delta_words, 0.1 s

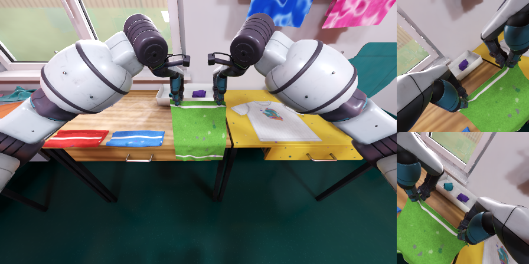R 86 269 504, -2 100 2, -16 -3 99, 0, tips 22 49 154, 30 65 155, 6 63 155. L -87 271 504, 0 100 2, -17 2 -99, 0, tips 22 -48 155, 31 -66 156, 6 -63 156. Base. Head 0 42. Camera 1220, 0 67 74, 100 0 0

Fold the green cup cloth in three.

R right 1 down 25 away 28 tipnear 1t500513496i499489496m500497498 L left 1 down 26 away 28 tipnear 1t500486495i499509496m500506497 B500500500
